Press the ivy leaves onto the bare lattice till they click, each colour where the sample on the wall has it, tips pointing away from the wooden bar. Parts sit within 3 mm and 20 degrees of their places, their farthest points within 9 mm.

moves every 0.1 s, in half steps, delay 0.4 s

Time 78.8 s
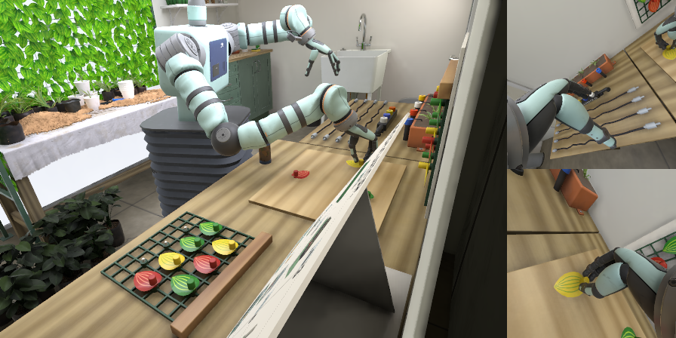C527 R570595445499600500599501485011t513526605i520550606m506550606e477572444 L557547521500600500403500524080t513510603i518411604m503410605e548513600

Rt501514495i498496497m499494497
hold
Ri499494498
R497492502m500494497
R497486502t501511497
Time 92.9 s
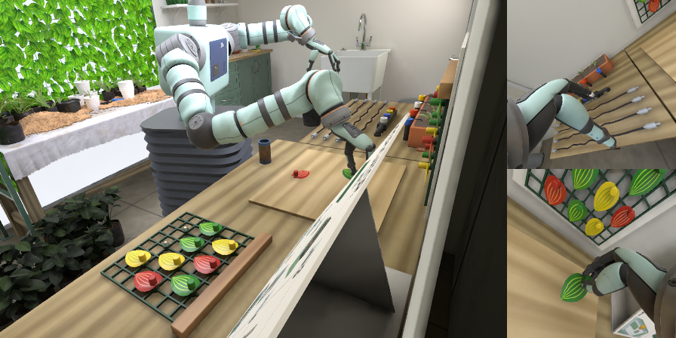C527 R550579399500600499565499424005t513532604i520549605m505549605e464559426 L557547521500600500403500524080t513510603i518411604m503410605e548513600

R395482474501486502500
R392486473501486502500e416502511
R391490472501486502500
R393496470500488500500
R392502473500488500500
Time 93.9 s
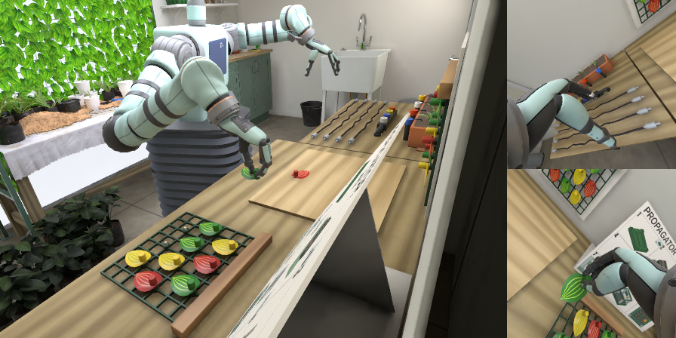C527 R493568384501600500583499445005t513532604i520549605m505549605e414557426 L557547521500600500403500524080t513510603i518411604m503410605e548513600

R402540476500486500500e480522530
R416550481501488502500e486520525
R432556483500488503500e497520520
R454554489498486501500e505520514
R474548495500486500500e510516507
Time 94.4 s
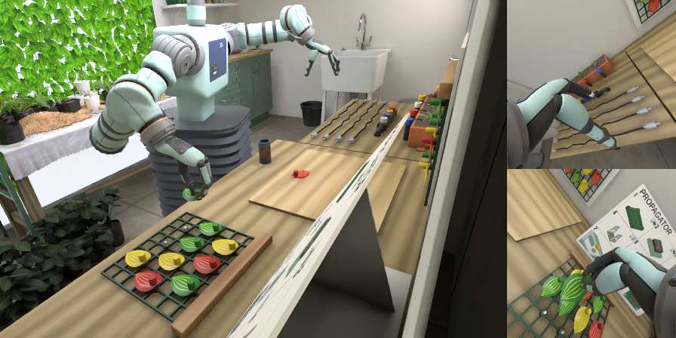C527 R464574376501600500590500457005t513532604i520549605m505549605e402562436 L557547521500600500403500524080t513510603i518411604m503410605e548513600

R487534500501486502500t500509497i498493498m500494498e511510502
R494520502498488501500
R497508502498494501500
hold
hold
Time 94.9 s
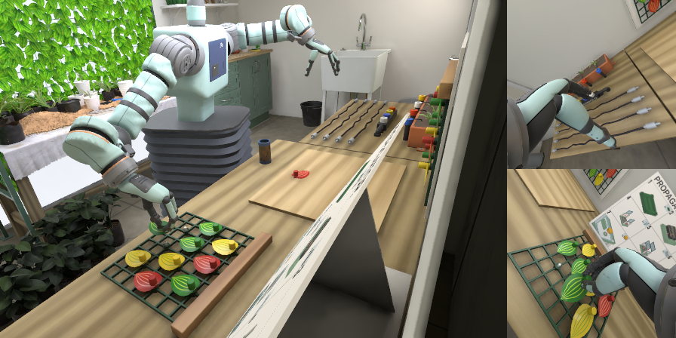C527 R448589372501600501595500469005t513532604i520549605m505549605e401567441 L557547521500600500403500524080t513510603i518411604m503410605e548513600

R497500502495500494500
R497506502492502489500
R497510502494502492500
R498508501498500497500
R500504503
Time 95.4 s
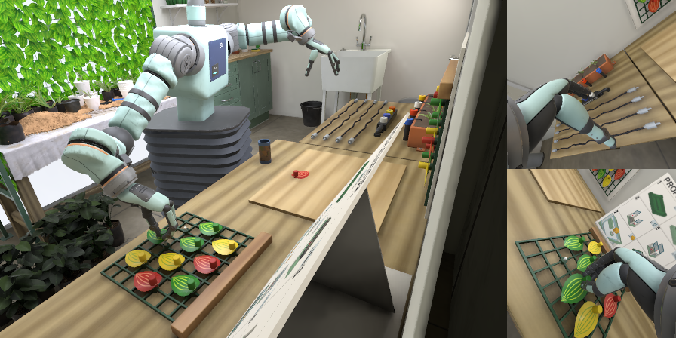C527 R447592372500600500597500474005t512531604i519548605m505548605e402568441 L557547521500600500403500524080t513510603i518411604m503410605e548513600

hold
hold
hold
R498498501
R498504501
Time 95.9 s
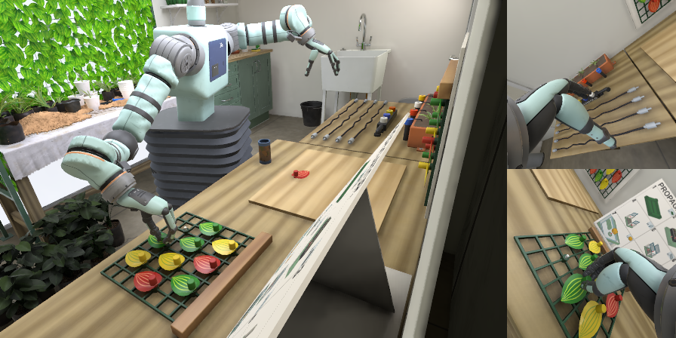C527 R447595372505600496596494474005t512531604i519548605m505548605e403572444 L557547521500600500403500524080t513510603i518411604m503410605e548513600

R500510503
R500516503
hold
Rt502512496i500496498
R500514500
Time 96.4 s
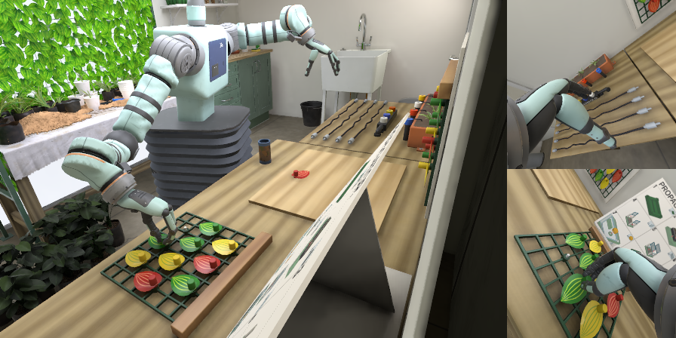C527 R447595372505600496596494474005t512530604i519548605m505548605e404572444 L557547521500600500403500524080t513510603i518411604m503410605e548513600

hold
Rt502509497i499497499m500497498
R500510500t500503499i499499500m500499499
R500504500t500499500i500501500m500501500
R500498500t500498500i500501500
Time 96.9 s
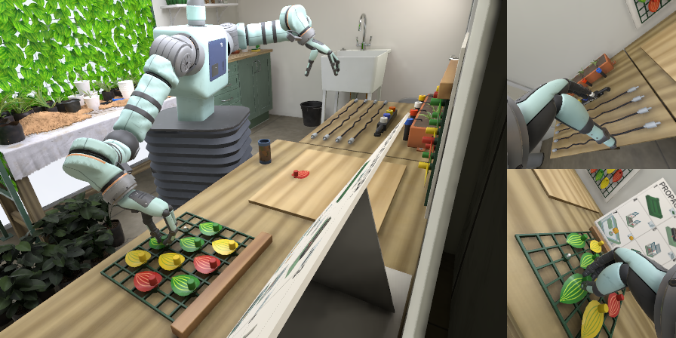C527 R447596372505600496596494474005t512530604i520548605m505548605e404572444 L556547521500600500403500524080t513510603i518411604m503410605e548513599

R498492501t500498500i500502500m500502500
R500484503t500498500i500503500m500503500
R501476504t500495500i500506500m500507500
R505462506500506500500t500491500i500508500m500508500
R513450508500512500500t501493500e495490494
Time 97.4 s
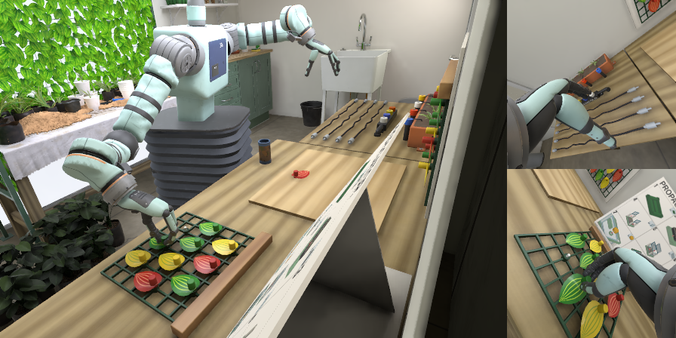C527 R447596372505600496596494474008t512528604i520549605m505549605e404572444 L557547521500600500403500524080t513510603i518411604m503410605e548513600

R537442512500516500500e502490489
R560440520501518502500t501499500e504488485
R576448528503518500500e510490483
R584458535502518499500e517494482
R587464542500518500500e520496483
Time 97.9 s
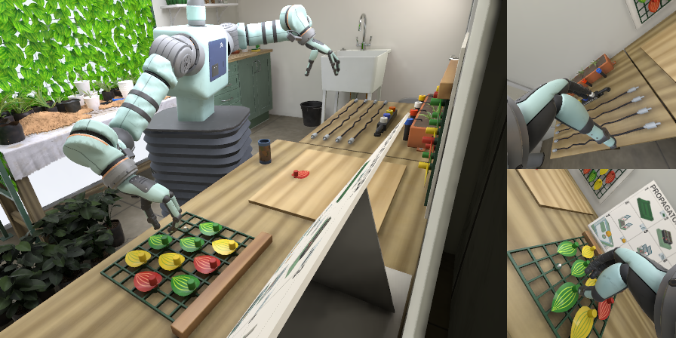C527 R450587373505600496595494468025t512520604i520557605m505557605e402570443 L557547521500600500403500524080t513510603i518411604m503410605e548513600

R586470548502520499500e523496480
R584476555502520499500e527496480
R582482559502518499500e530494477
R580486563502518499500e535492476
R576490568502520499500e539490476
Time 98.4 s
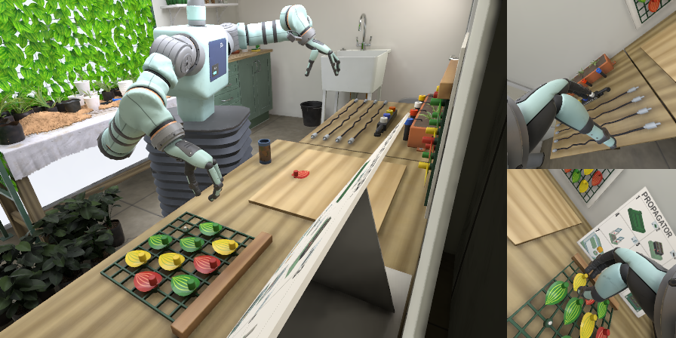C527 R473575381502600496587496451026t513520604i520558605m505558605e405567439 L557547521500600500403500524080t513510603i518411604m503410605e548513600

R573492570502520499500e544490475
R569496576503518500500e548488471
R566502578503518500500e554488472
R563506580503518498500e562490476
R558510584503520498500e568494481
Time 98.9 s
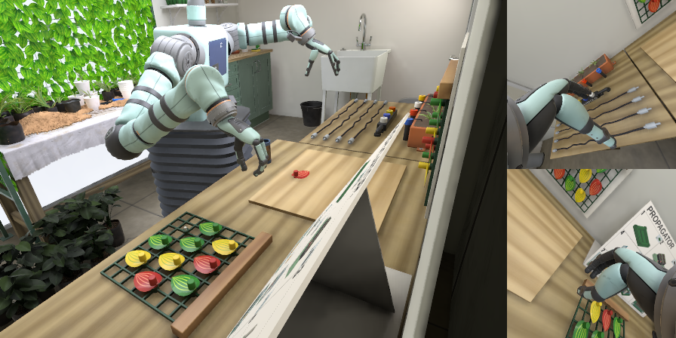C527 R495572398502600497577497436026t513520604i520558605m505558605e413565432 L557547521500600500403500524080t513510603i518411604m503410605e548513600

R552516583503520500500e576502488
R547524580503518500500e576510501
R540530573503518498500e568520511
R529534556503518498500
R519536538503518500500
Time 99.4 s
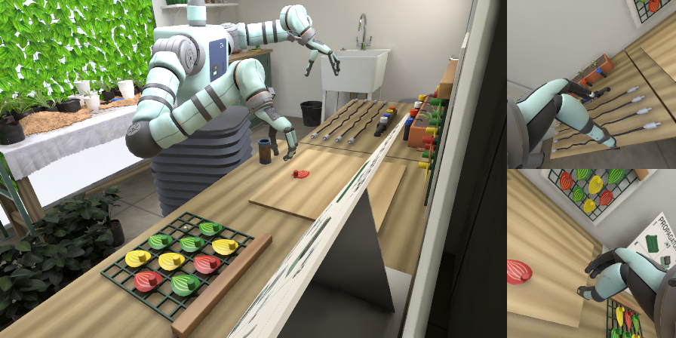C527 R513575420501600498563498423026t513520604i520558605m505558605e429561425 L557547521500600500403500524080t513510603i518411604m503410605e548513600

R510528523503516500500
R502518509502514499500
R498508504
hold
hold
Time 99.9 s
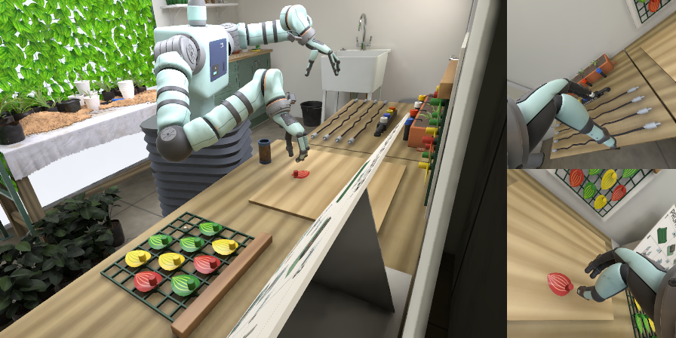C527 R523584435500600499549499413026t513520604i520558605m505558605e446566427 L557547521500600500403500524080t513510603i518411604m503410605e548513600

hold
R497514502500502500500t500505500i500496500m501496500
R495530504
R495532504501502502500
R497528502t500504500i500496500m500496500
R498520501t500503500i500496500m500496500
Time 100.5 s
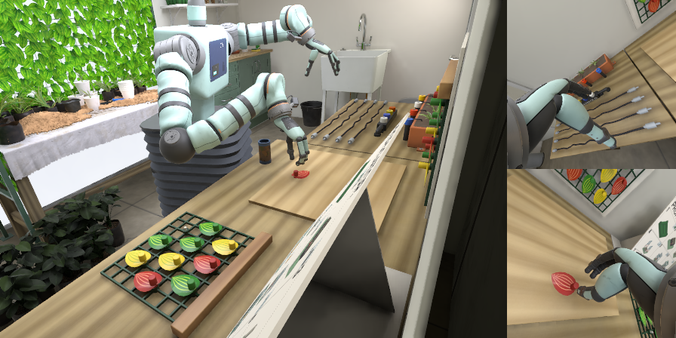C527 R523587435501600500545500411026t513520604i520558605m505558605e447568429 L557547521500600500403500524080t513510603i518411604m503410605e548513600

R498512501t500503500
R498504504t500504500i500496500m500496500
R498500504i500496500m500496500
Rt500504500i500496500m500496500
Rt500499500m500501500
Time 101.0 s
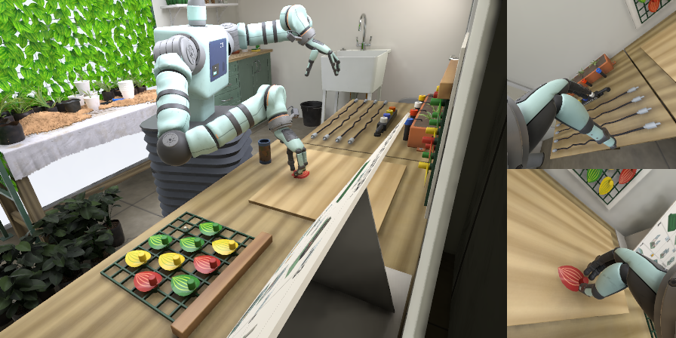C527 R522595435500600501543501410014t513526604i520553605m506552605e444570431 L557547521500600500403500524080t513510603i518411604m503410605e548513600

Rt500504499i500499500m499499500
Rt500509497i499498499m499497499
hold
Rt501507498m500498499
R498492501i499496498m500497498
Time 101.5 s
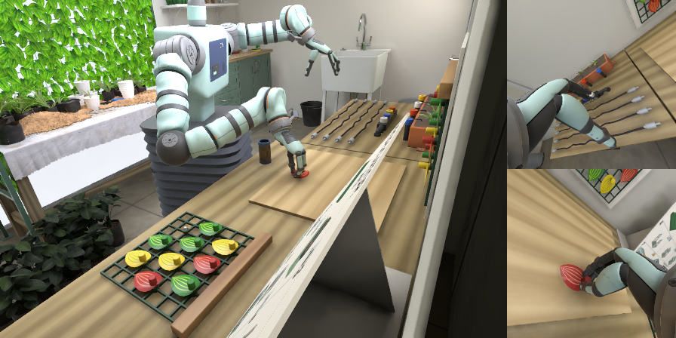C527 R522596436500600501543501410008t513528605i520548605m506548605e444571431 L557547521500600500403500524080t513510603i518411604m503410605e548513600

R498482501500498500500
R497472500500494500500t501508498i499495499
R493456490499484498500m500497499
R486442481500474500500
R476444468500468500500i499495498m500496499
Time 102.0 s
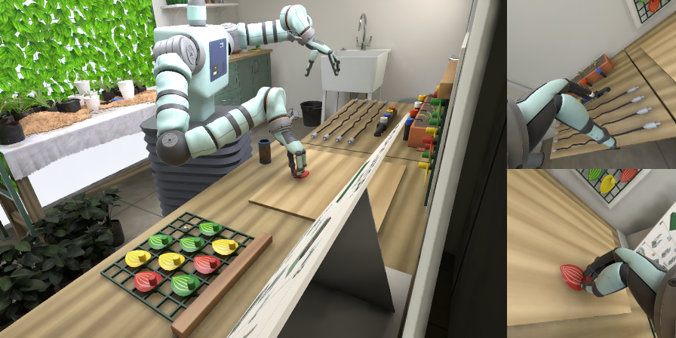C527 R522596435500600501543501410006t513530604i520549605m505548605e444571431 L557547521500600500403500524080t513510603i518411604m503410605e548513600

R470454457500464500500t501509497i499494498m500495498
R466462451500462500500t501511496i499494497
R463468450500462500500
R461472452500462500500e436490508
R458476451498462501500i499494498e444500515
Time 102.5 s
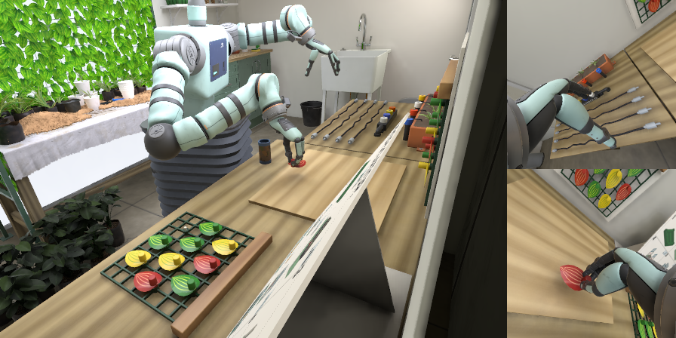C527 R519585431500600501559500420006t513530604i520549606m505548605e438562425 L557547521500600500403500524080t513510603i518411604m503410605e548513600

R456482451497462500500
R453486450499462498500
R450488453498464501500
R448490454498464501500
R448492457498462501500e477504512
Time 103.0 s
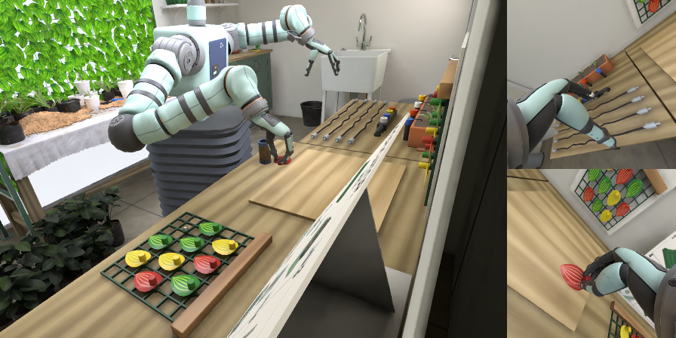C527 R509577417500600501584501446005t513531604i520549605m505548605e419556424 L557547521500600500403500524080t513510603i518411604m503410605e548513600

R446494458498462501500e484504509
R446496461500462500500e486498505
R442500463498462501500e488494504
R439504466498462501500e491494502
R439506468498462501500
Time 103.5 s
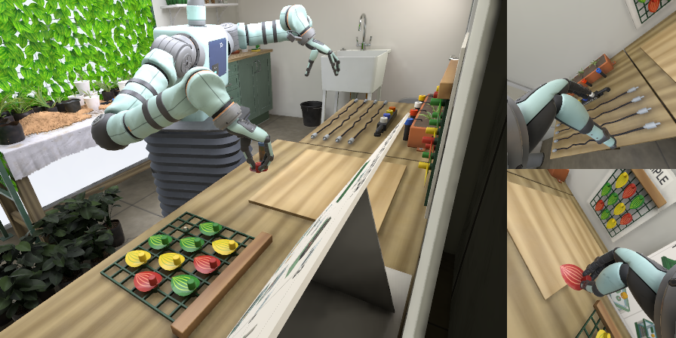C527 R495574403500600501598500479005t513531604i520549605m505548605e408556429 L557547521500600500403500524080t513510603i518411604m503410605e548513600

R440508470498462501500
R438510471498462501500
R439516476500464500500
R440522480500464500500
R442528483498462501500
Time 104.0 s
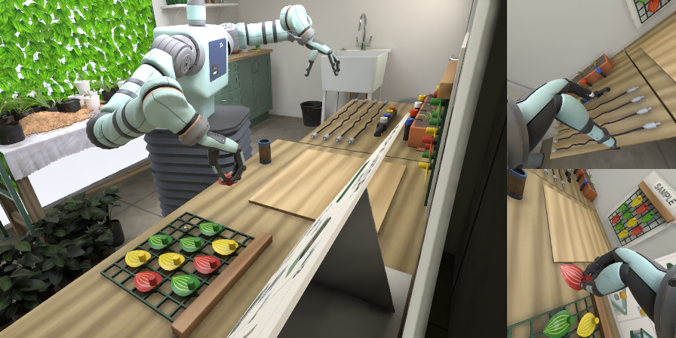C527 R479575392500600501599499516005t513531604i520549605m505548605e405555430 L557547521500600500403500524080t513510603i518411604m503410605e548513600

R446534485498462501500
R457540490500466503500
R471542494500470503500
R484532499498476501500
R494518502498484501500
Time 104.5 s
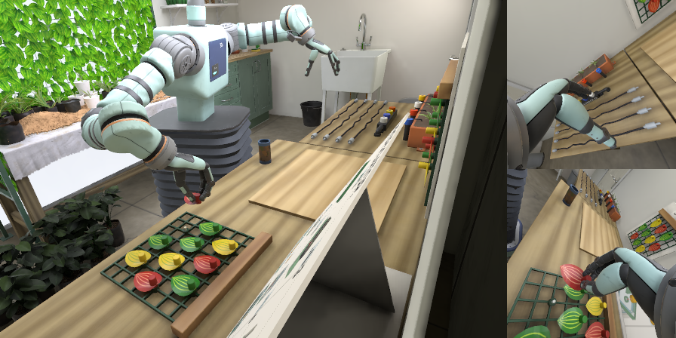C527 R463582385501600501586499550005t513531604i520549605m505548605e403552429 L557547521500600500403500524080t513510603i518411604m503410605e548513600

R497508502498492501500
hold
R500496503500500500500
hold
hold
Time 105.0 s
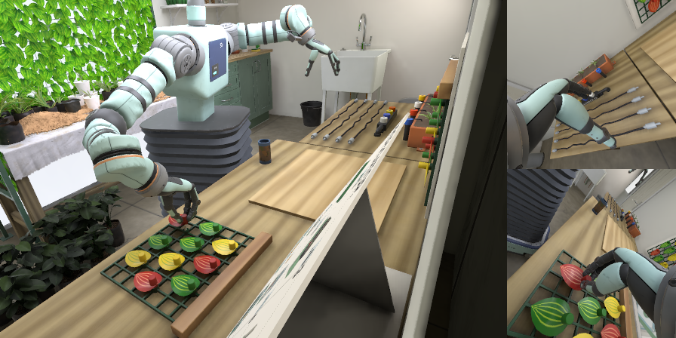C527 R456592383500600501571499571005t513531604i520549605m505548605e407552427 L557547521500600500403500524080t513510603i518411604m503410605e548513600

R498502501502498499500
R497506500506494498500
R498508501
R498508501
R498504501
Rt500509497m500495497
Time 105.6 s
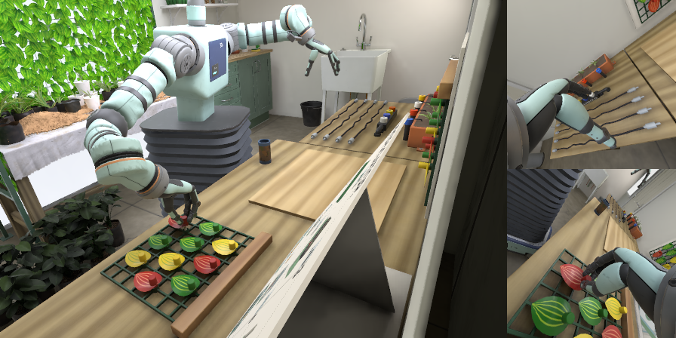C527 R456592383500600501570499572005t513531604i520549605m505548605e408553427 L557547521500600500403500524080t513510603i518411604m503410605e548513600

R500498503
hold
hold
R500500503e507510502
R498504504
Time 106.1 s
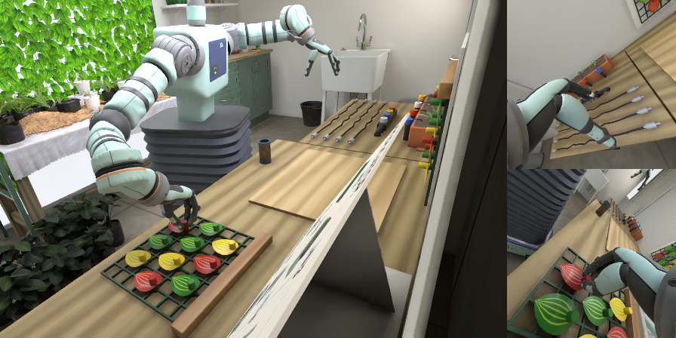C527 R456595383501600503568497573005t513531604i520549605m505548605e409553426 L557547521500600500403500524080t513510603i518411604m503410605e548513600

R498510504
R498516501
R498514501
R498512501
hold
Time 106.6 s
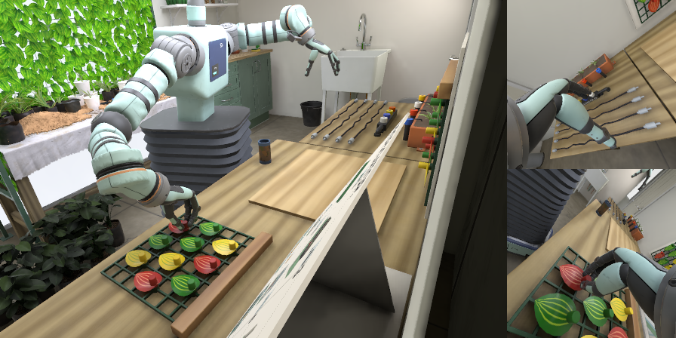C527 R456596383501600503568497573005t513530604i520548605m506548604e410554427 L557547521500600500403500524080t513510603i518411604m503410605e548513600

Rt501511496m499496499
R498510501t501509497i499497499m500497499
R498506501t500503500i500499500m500499500
R498500501t500499500i500501500m500501500
R498496501t500498500i500501500m500502500
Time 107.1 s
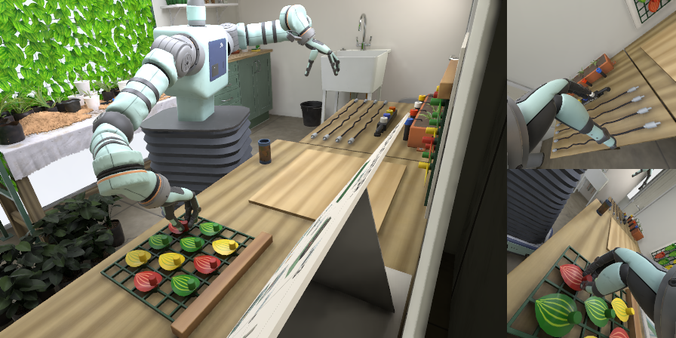C527 R456596383501600503568497573005t513530604i520548605m506547604e411555427 L557547521500600500403500524080t513510603i518411604m503410605e548513599

R498490501t500498500i500502500m500502500
R500484503t500497500i500502500m500503500
R498476504t500494500i500506500m500506500
R501462504t500489500i500512500m500512501
R506448505t500488500i500514500m500514501
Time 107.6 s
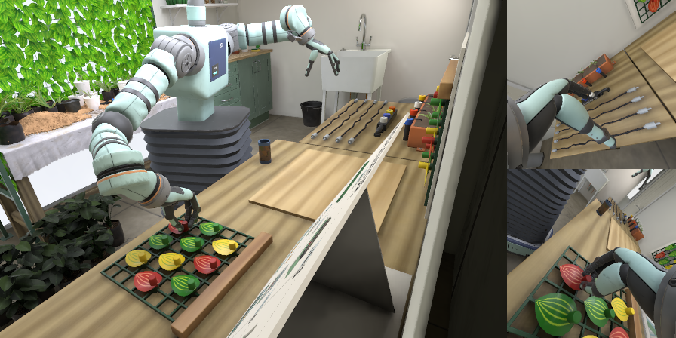C527 R456596383501600503568497573008t513528604i520549605m505548604e410555427 L557547521500600500403500524080t513510603i518411604m503410605e548513599

R514438509497500500500t500490500m500511501
R521432512
R525432514
R528432514500500500500m500501500e506466485
R532434516e509472488
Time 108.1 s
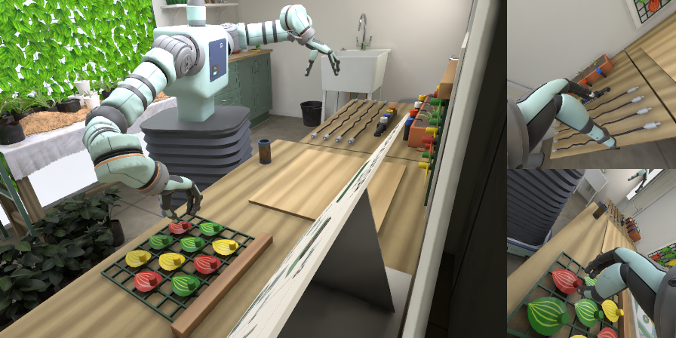C527 R456590383501600503568497573024t513521604i520558605m505557605e408550426 L557547521500600500403500524080t513510603i518411604m503410605e548513600

R533438518
R534448519498500501500
R533462520
R522486516
R509506508
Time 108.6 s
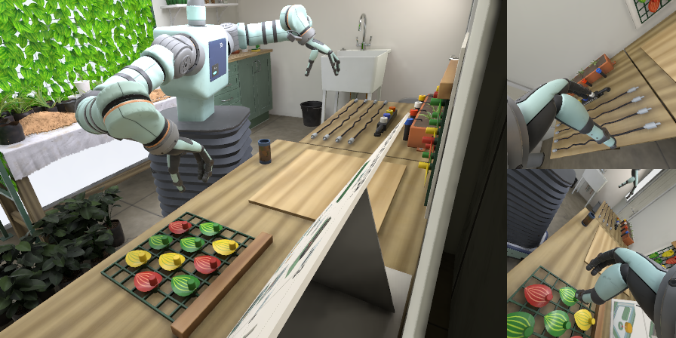C527 R464570386500600501568499573040t513513604i520565605m505565605e407540422 L557547521500600500403500524080t513510603i518411604m503410605e548513600

R501506504499500498500
R500500503
hold
hold
hold
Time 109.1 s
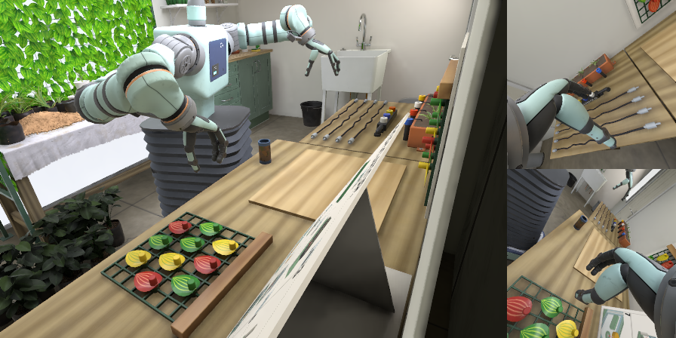C527 R472563390500600501568500573040t513513604i520565605m505565605e409537421 L557547521500600500403500524080t513510603i518411604m503410605e548513600

hold
hold
hold
hold
hold
